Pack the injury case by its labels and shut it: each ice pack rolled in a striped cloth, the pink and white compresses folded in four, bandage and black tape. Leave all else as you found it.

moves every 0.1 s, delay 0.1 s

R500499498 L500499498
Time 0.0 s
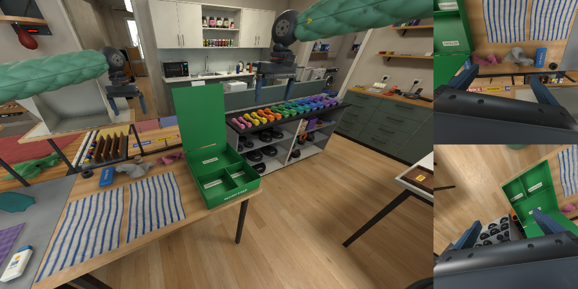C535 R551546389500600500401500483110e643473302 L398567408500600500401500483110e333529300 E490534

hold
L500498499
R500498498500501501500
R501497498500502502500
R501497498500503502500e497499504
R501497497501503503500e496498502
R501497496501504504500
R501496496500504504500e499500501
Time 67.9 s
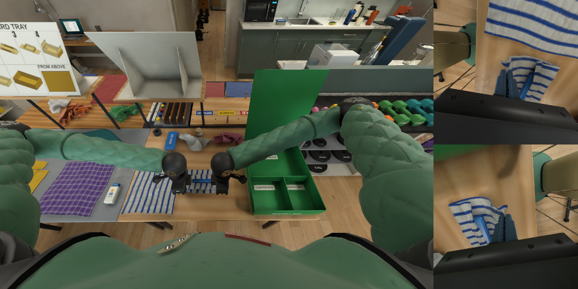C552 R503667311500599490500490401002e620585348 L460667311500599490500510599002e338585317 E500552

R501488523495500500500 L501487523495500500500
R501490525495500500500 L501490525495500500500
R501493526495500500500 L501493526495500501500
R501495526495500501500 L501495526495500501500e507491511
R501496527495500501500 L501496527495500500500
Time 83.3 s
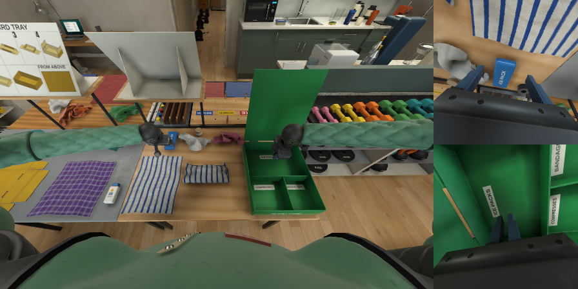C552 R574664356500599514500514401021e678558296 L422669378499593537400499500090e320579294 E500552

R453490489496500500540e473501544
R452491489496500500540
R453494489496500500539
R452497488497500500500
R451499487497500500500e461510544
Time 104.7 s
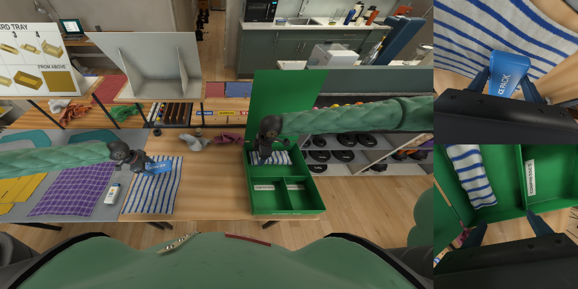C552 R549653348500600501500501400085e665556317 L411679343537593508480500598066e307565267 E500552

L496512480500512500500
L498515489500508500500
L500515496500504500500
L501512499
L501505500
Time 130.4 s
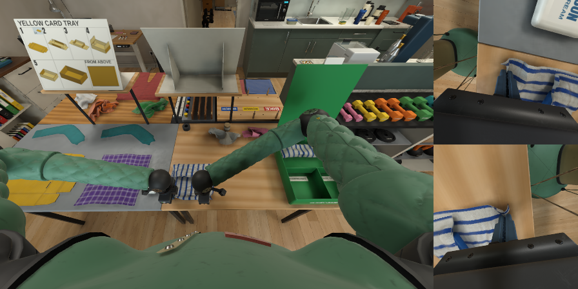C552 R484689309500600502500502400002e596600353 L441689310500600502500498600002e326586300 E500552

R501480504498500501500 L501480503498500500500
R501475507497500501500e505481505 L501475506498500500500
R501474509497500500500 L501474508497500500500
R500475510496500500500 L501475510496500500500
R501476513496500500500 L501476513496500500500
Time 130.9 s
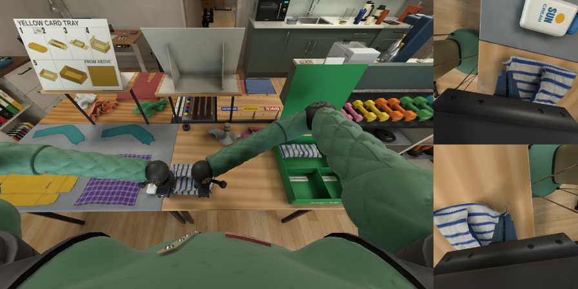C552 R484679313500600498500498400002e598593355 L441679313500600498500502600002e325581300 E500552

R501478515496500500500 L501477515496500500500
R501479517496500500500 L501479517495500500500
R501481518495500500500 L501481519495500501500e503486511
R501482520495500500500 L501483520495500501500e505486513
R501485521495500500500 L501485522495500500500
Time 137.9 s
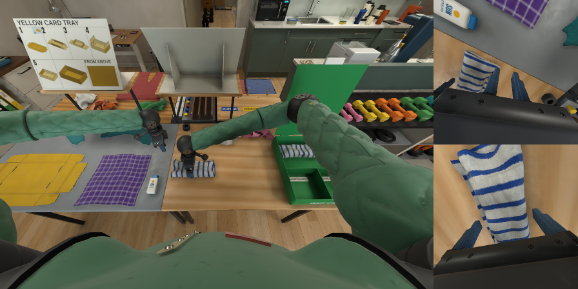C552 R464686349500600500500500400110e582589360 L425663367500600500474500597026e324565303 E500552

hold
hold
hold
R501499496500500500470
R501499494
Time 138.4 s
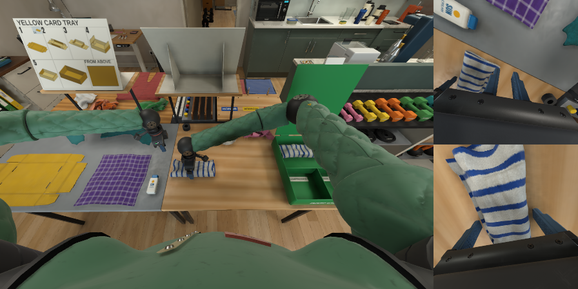C552 R464688349500600500500500400110e582589360 L425663367500600500474500597026e324565303 E500552

R501499494
R501498495
hold
hold
hold
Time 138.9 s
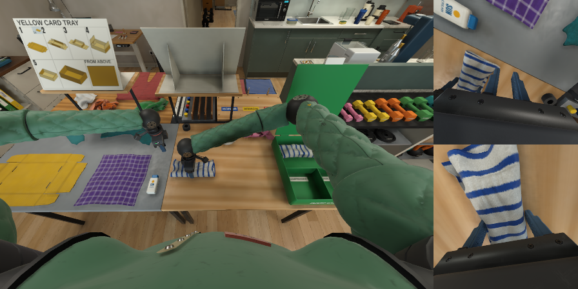C552 R464688347500600500500500400080e582590360 L425663367500600500474500597026e324565303 E500552

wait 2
R500499499500500500496
hold
R501499499500500500496
R501498499500500500496
R501498499500500500496
R501499499500500501496
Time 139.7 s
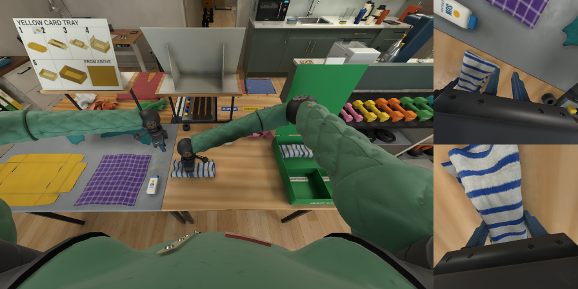C552 R464688347500600500500500400072e581590360 L425663367500600500474500597026e324565303 E500552

R501499499500500501496
R501499498500500500496
hold
R501499499500500500496
hold
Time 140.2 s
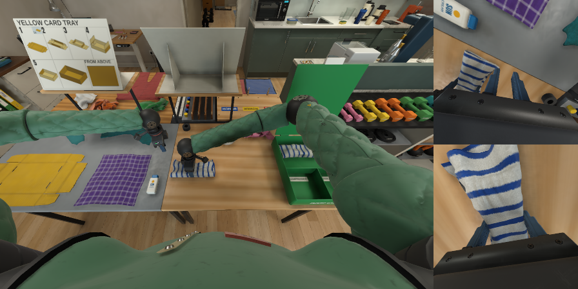C552 R464688347500600500500500400068e582590360 L425663367500600500474500597026e324565303 E500552

hold
R501488499
R503475499
R508463499
R515457499e514474504
R526460501
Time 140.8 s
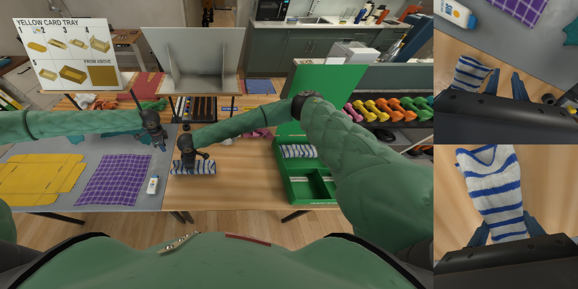C552 R466677347500600500500500400068e585586360 L425663367500600500474500597026e324565303 E500552

R537468502
R544476502
R546480503
R547485503e541483488
R548487503
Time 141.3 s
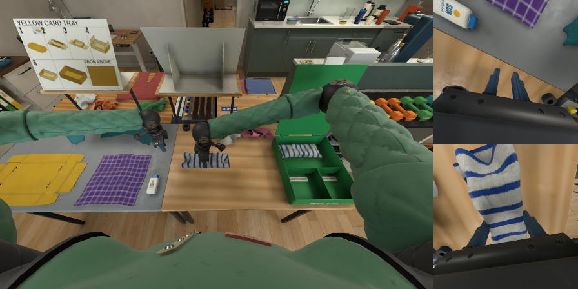C552 R486663349500600500500500400068e604574358 L425663367500600500474500597026e324565303 E500552

R547489502
R549489503
R549490503
R550491503e541487476
R549493502e539486475
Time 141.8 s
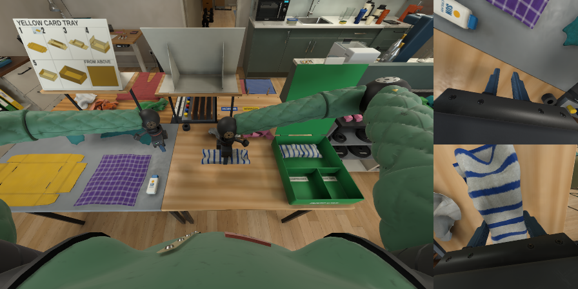C552 R511658351500600500500500400068e629566347 L424663367500600500474500597026e324565303 E500552

R548492503
R549493502499500500500
R549495503
R550495503
R549495502e532491467
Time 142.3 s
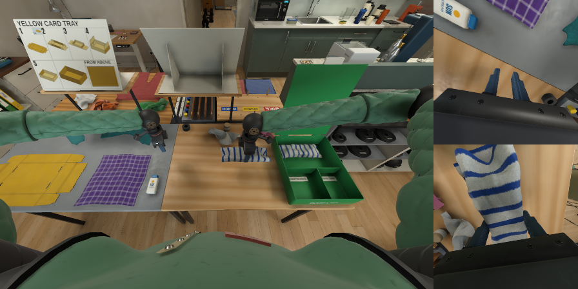C552 R536656353499600499500499400068e651561330 L424663367500600500474500597026e323565303 E500552

R550496502e531489466
R549497503499500499500
R550498503
R549498503499500500500
R550499502499500500500
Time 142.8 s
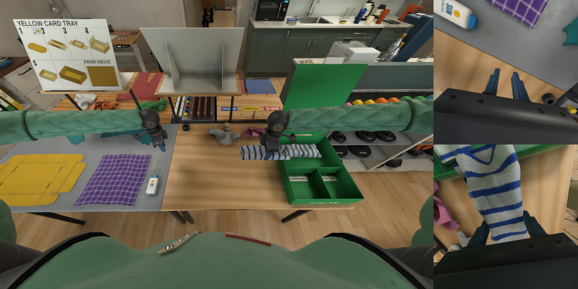C552 R562655355500600498500498400068e669556311 L424662368500600500474500597026e323565303 E500552

R549498502499500500500e518496468
R549498503e517493469
R549498503499500500500
R549498502499500499500
R549498502499500499500
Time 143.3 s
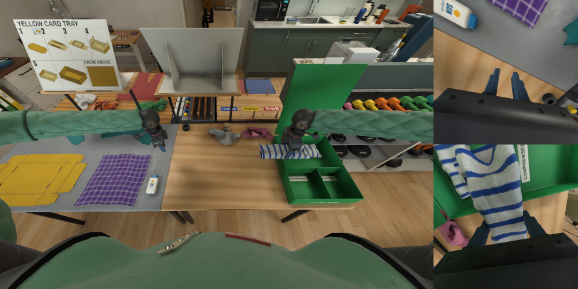C552 R590655357500600495500495400068e683554286 L423663368500600500474500597026e323565304 E500552

R548498502499500500500
R548499502498500500500
R547501501e507497480
R545504500499500499500
R540511500499501499500
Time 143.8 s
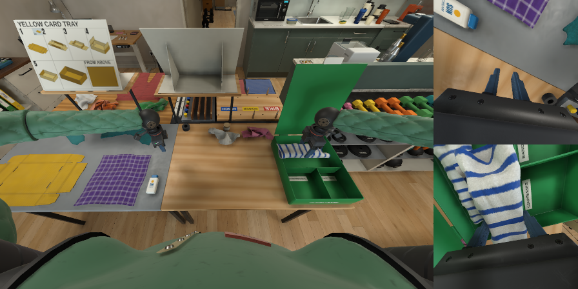C552 R613656359499600493500493400068e687553273 L423663368500600500474500597026e322565304 E500552

R531517499
R521515499499500500500
R514510500
R506504499
hold
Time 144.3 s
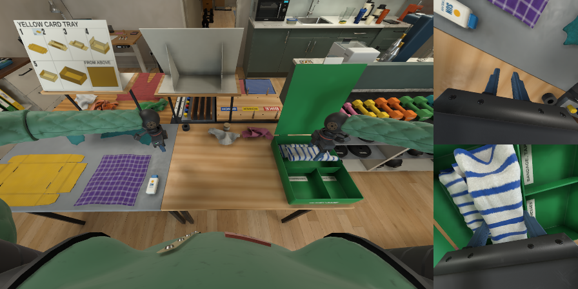C552 R627664359499600491500491400068e689555267 L423663368500600500474500597026e322565304 E500552

hold
hold
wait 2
R498498500
R497497500
hold
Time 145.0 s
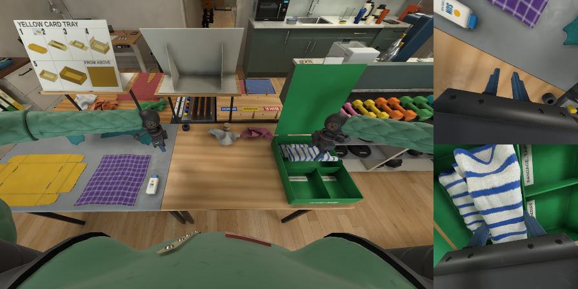C552 R627664359500600491500491400068e689555267 L423663368500600500474500597026e322565304 E500552

hold
hold
R499503500
R498509501
R498515502
R499517502
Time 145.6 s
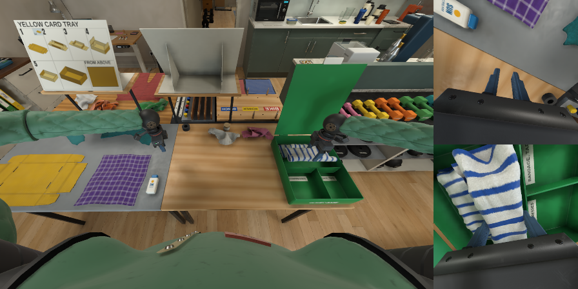C552 R626666359500600491500491400068e689555269 L423663368500600500474500597026e322565304 E500552

R499520501e494505519
R499520499e494505518
R499520499e494504518
R499520498e494506517
R499517501
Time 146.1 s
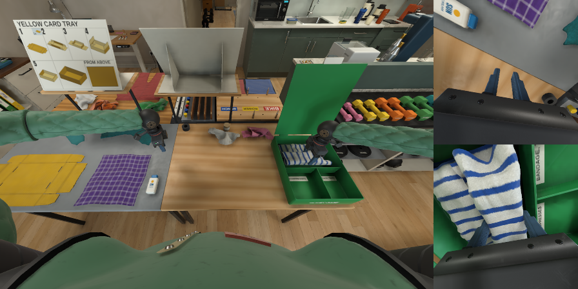C552 R626678360499600491500491400068e687557274 L423663368500600500474500597026e322565304 E500552

R499514502
R500510502
R499506502
R499501501
R499499500
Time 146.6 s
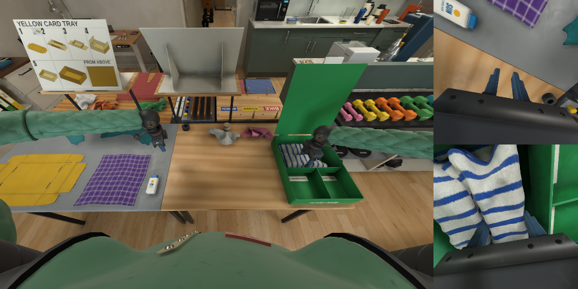C552 R626685361499600491500491400068e685560278 L423662368500600500474500597026e322565304 E500552

hold
hold
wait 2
R499499500500500499511
hold
hold
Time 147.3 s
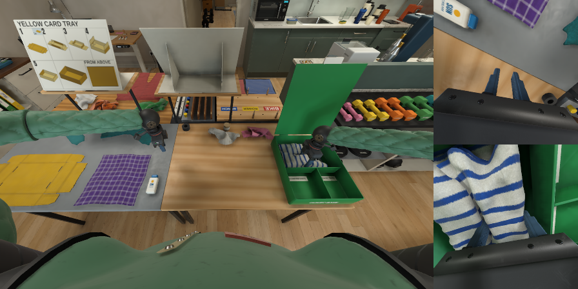C552 R626686362500600492500492400076e685560279 L423662368500600500474500597026e323565304 E500552

hold
hold
hold
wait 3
R500491499
R500483500
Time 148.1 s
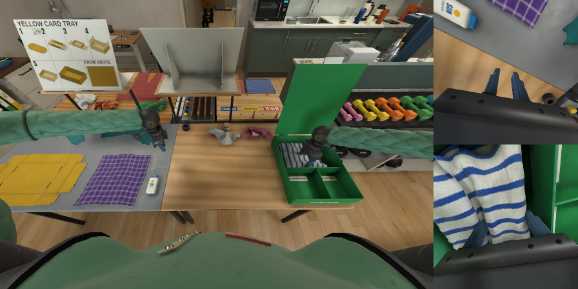C552 R626685362500600491500491400079e685560279 L423662368500600500474500597026e323565304 E500552

R499475501
R498470501
R497467500
R495468499501500500500
R492468500502500500500e501492498
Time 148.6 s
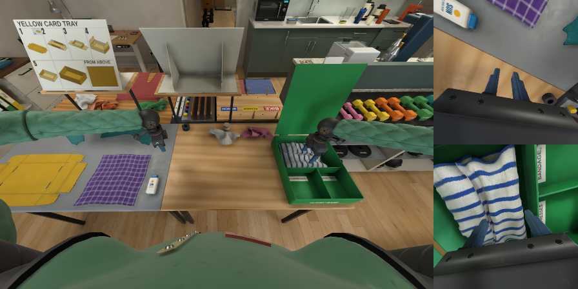C552 R625670362500600492500492400079e687556273 L423662368500600500474500597026e322565304 E500552

R488470499502500500500e500493501
R483473499502502500500e499495504
R478477498502504500500e497497509
R473481498502505500500
R470487496502506500500
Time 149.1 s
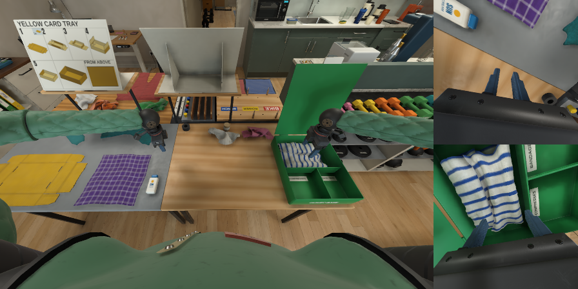C552 R617658362500600496496496400079e688554271 L423662368500600500474500597026e322565304 E500552

R470492495502507500500
R470493496502507500500
R472495496502505500500
R475496496501504500500
R481497496501503500500
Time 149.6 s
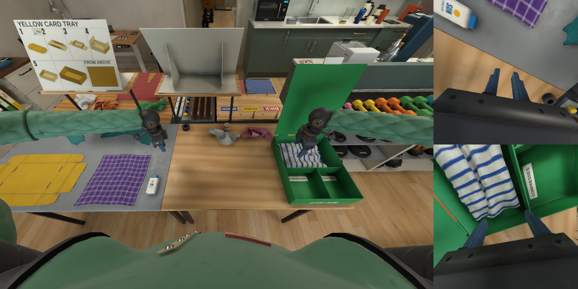C552 R603655361500600499485499401079e686554277 L423663368500600500474500597026e323565304 E500552

R486498497501502500500
hold
hold
hold
hold
hold
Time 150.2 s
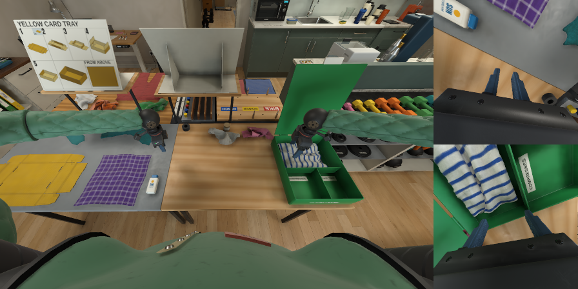C552 R598655360500600500483500402079e685554280 L423663368500600500474500597026e323565304 E500552

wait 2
L509499502500499499514
L520499505501497498500
L532499508502496497500e519506526
L539499511502495496500e524507531
L543499513502495496500e525508532
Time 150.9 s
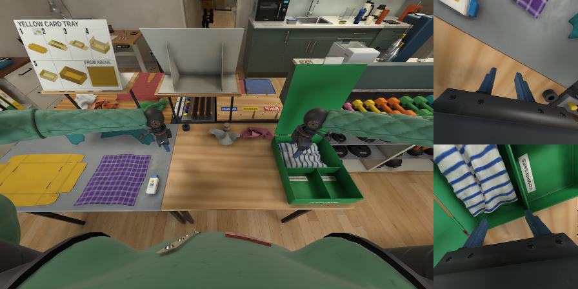C552 R598655360500600500483500402079e685554280 L431663370503600501471499596040e326566309 E500552

Re497497508 L544499512502494495500e526511530
L542498512502494495500e526511528
L542498513502495495500e528512528
L541498513502495496500e528512527
L542499513502494496500e530512527
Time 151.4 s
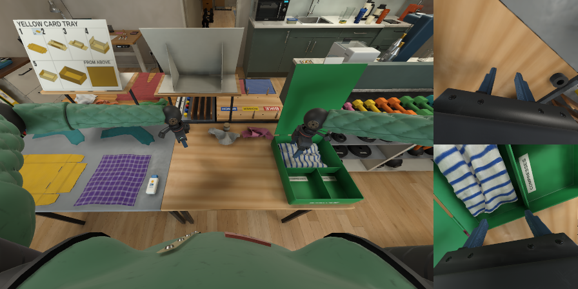C552 R598655360500600500483500402079e685553280 L454663377510599505461499592040e339571323 E500552

L541499514502494495500e530511525
L541499514502495495500e530511524
L541499514502495495500e531512523
L540499514503495496500
L541498516503494496500
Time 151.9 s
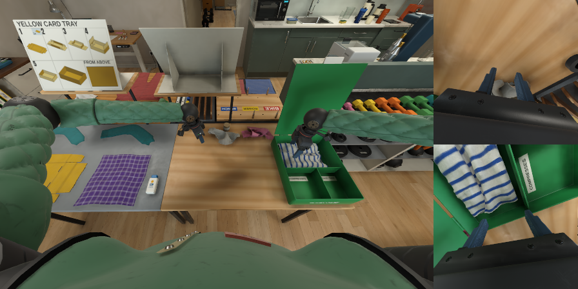C552 R598655360500600500483500402079e685553280 L476663385517598509452500588040e353576335 E500552

L541499515503494495500
L541500515503494495500e534512519
L540501516503495496500
L539503516503495496500
L540506516504494496500
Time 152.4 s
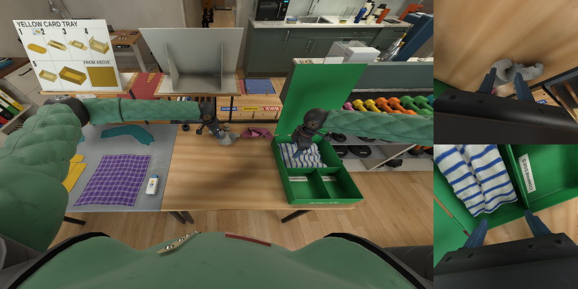C552 R598655359500600500483500402079e684553280 L500664395523596517442500582040e372583347 E500552

L539508516504494496500e537516514
L538508517503494496500e538515513
L538508517503495496500e539515512
L538509516503495496500e539517510
L534509515504495496500e537517508
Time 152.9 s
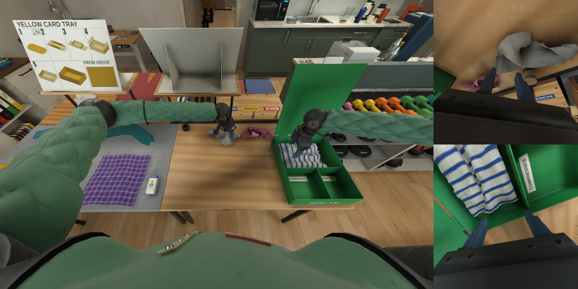C552 R597655359500600500483500402079e684553280 L519668404527593524435500576040e387589352 E500552

L528508514503495497500e533515506
L521505511502497498500e526511504
L514503506502498498500e520508503
L507501502
hold
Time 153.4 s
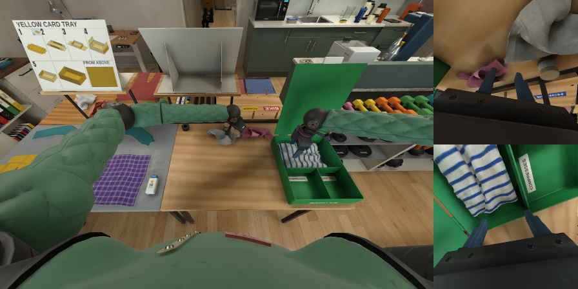C552 R597655359500600500483500402079e684553280 L533672410530591529430500571040e399595354 E500552

hold
hold
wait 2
L497498499
hold
hold
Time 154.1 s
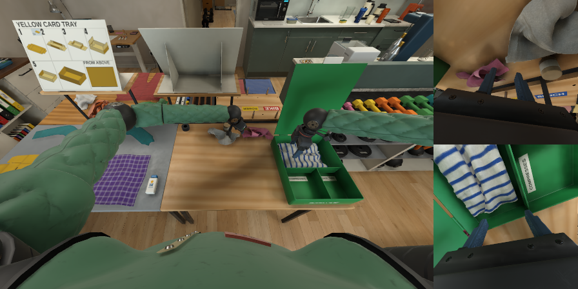C552 R597655359500600500483500402079e684553280 L534673411530591530430500571040e400595354 E500552

hold
L502500502499498501496
L505501506497496502500
L509502510496494503500
L511504512495492504500
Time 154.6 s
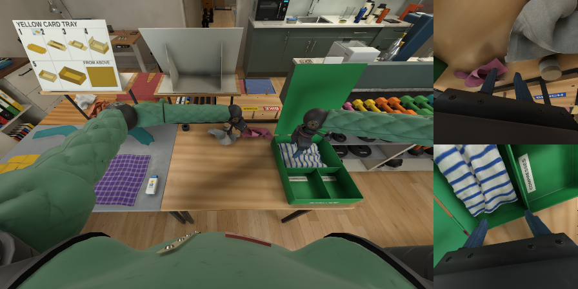C552 R597655359500600500483500402079e684553280 L535673412528592529428500569036e402595355 E500552

L511507512494491505500
L510508511493491506500
L507511510492490506500
L505513508493490505500
L504516505496494503500
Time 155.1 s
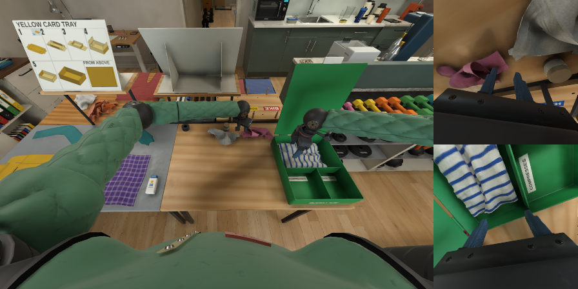C552 R597655359500600500483500402079e684553280 L540678419515597521417501556036e418596358 E500552

L503517504e523509499
L501517503500499501500
L500514501
L499511499
L499508499
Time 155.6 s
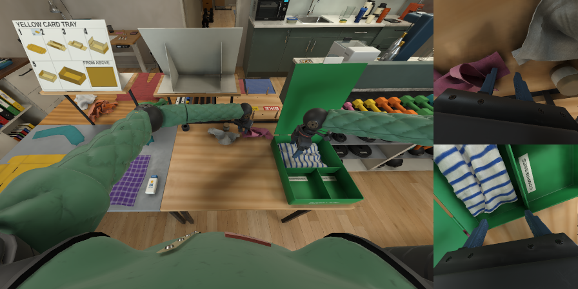C552 R597655359500600500483500402079e683553280 L541687421510598518414500551036e425600357 E500552

hold
hold
hold
hold
L501502498501500500488
L503501497
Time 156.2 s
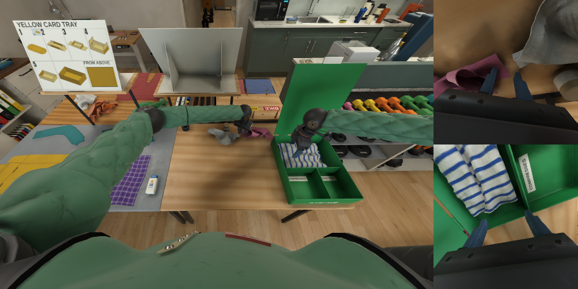C552 R597655360500600500483500402079e684553280 L542689422511598517414500551036e426601357 E500552

L503501497
hold
hold
hold
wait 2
L502501497500500500490
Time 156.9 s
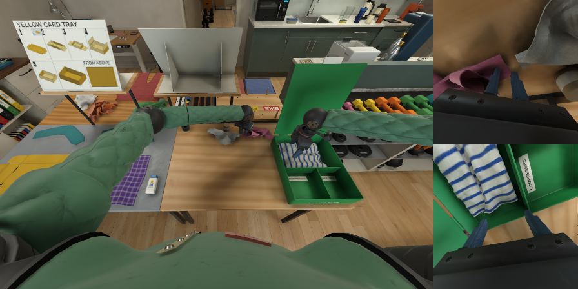C552 R597655360500600500483500402079e684553280 L543689421511598518414500551024e426601357 E500552

L504501496500500500490
L503501496500500500490
L500501498501500501497
hold
hold
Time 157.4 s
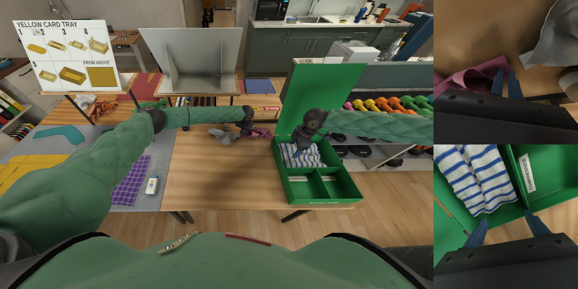C552 R597655359500600500483500402079e683553280 L544689420511598518414500551011e427601357 E500552

L499501499500500500500
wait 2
L500501499500500500494
L501501498500500500494
L501501498500500500494
L500500498
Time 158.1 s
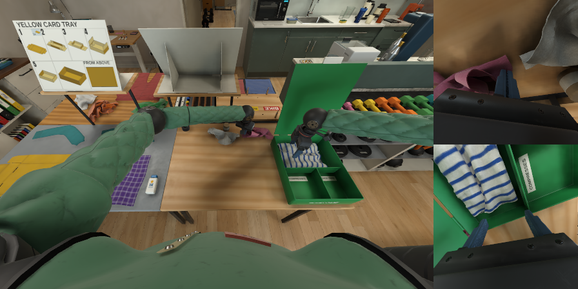C552 R597655359500600500483500402079e684553280 L545689420511598518414500551001e428601357 E500552

hold
hold
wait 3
L498499499501500500540
L496496499501500500540
L494493500500500500540
